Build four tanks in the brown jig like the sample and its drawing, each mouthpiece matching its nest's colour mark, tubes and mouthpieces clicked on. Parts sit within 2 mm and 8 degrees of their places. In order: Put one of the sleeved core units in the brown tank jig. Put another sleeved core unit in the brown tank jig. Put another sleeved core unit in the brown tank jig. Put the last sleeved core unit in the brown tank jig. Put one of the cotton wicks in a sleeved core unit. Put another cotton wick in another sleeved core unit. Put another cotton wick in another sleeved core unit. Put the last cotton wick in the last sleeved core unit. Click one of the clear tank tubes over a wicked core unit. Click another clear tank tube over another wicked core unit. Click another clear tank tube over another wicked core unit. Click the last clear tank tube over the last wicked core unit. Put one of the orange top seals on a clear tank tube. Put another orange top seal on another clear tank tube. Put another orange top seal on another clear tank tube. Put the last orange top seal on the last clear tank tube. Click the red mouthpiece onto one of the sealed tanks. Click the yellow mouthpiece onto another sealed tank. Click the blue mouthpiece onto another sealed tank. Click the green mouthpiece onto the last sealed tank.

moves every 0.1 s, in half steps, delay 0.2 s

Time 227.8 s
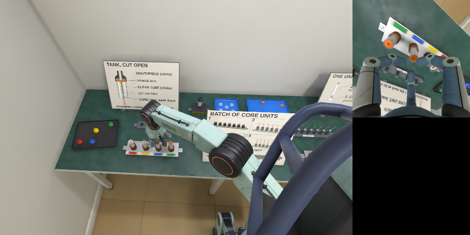C557 R474715360500600500400500501026t500479633i518510633m481510632e538634305

R557422526499492498500
R563428525497492499500
R566430528497492499500
R569434529500492500500
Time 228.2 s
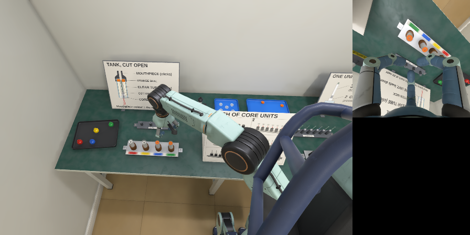C557 R486698365500600500400500495026t500479633i518510633m481510632e547625305

R572438531500492500500
R574440532499492498500
R572442533499494498500
R572446533500494500500
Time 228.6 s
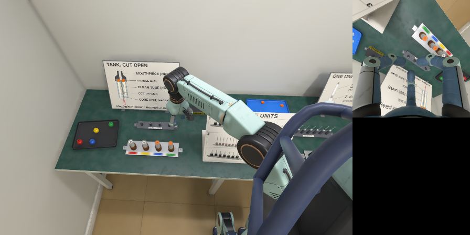C557 R501684372500600500401500488026t500479633i518510633m481510632e556618305

R563456525500494500500
R548466518499494498500
R527480513
R511494507
